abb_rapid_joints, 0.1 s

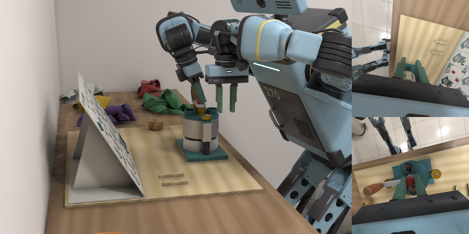R joints 140 10 -98 88 130 -89 84, 415 22 187, -34 5 -94, 15 99 0, 23. L joints 145 53 -97 118 110 -95 -35, 429 237 205, 0 0 -100, 99 -17 0, 25. Torso joints 370. Base. Camera 1023 1486 536, -33 -91 -25, -94 34 -1
T_ROB_R: MoveAbsJ [139.6,9.9,-97.7,87.9,129.8,-88.9,83.9], vmax, fine, tool0;
T_ROB_R: g_MoveTo 22.5;
T_ROB_L: MoveAbsJ [145.5,53.2,-96.7,117.9,110.0,-95.2,-35.2], vmax, fine, tool0;
T_ROB_L: g_MoveTo 25.0;
Set_torso [369.9];
Set_base [0.0,0.0,0.0];

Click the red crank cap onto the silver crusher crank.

T_ROB_R: MoveAbsJ [139.2,9.9,-97.8,87.8,129.6,-88.7,83.7], vmax, fine, tool0;
T_ROB_R: g_MoveTo 0.0;
T_ROB_L: MoveAbsJ [145.4,53.3,-96.7,117.9,110.0,-95.1,-35.2], vmax, fine, tool0;
Set_base [0.1,0.2,0.0];
